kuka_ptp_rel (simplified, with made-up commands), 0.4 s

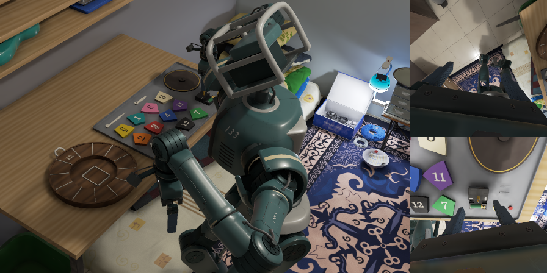R joints 65 135 -108 98 -74 53 -16, 15 -647 88, 0 0 -100, -49 -87 1, 65. L joints 122 63 -85 118 -60 111 -118, 329 259 387, 0 0 -100, 0 -100 0, 110. Torso joints 375. Base. Camera 495 1154 1412, -20 -73 -65, -98 21 6

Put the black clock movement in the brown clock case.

R: PTP_REL {A1 -0.69, A2 -1.59, A3 -1.26, A4 -1.04, A5 1.00, A6 -2.28, A7 12.08}
R: GRIP(68.1)
L: PTP_REL {A1 -0.05, A2 0.10, A3 -0.02, A4 0.11, A5 -0.06, A6 -0.06, A7 -0.02}
